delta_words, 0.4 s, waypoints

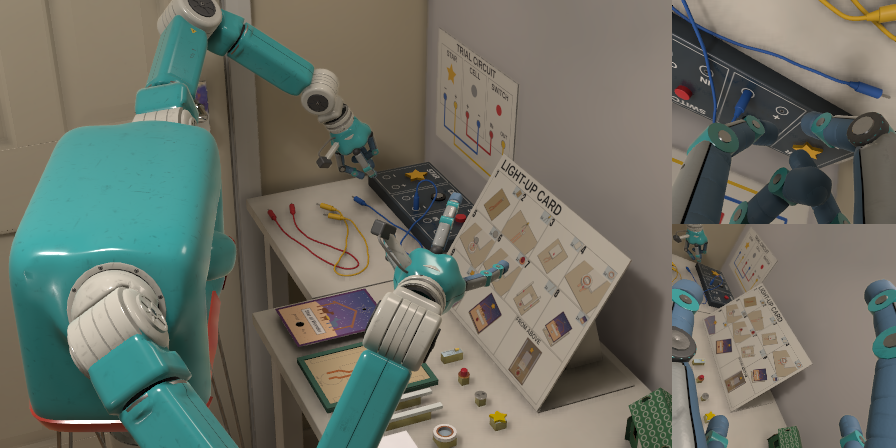R 123 727 1198, 30 11 95, 94 12 -31, 126, tips 0 -73 123, 72 0 123, 0 72 123, -72 0 123. L 52 1035 2045, 46 87 17, -88 48 -6, 0, tips 0 25 123, 15 0 123, 0 17 79, -15 0 123. Base. Camera 1159, -1 50 87, 100 2 0

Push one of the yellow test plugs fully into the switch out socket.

R right 0 L left 37 down 15 away 7 tipnear 3 cw 10 tipleft 12t500500500i500500500m500500501r500500500
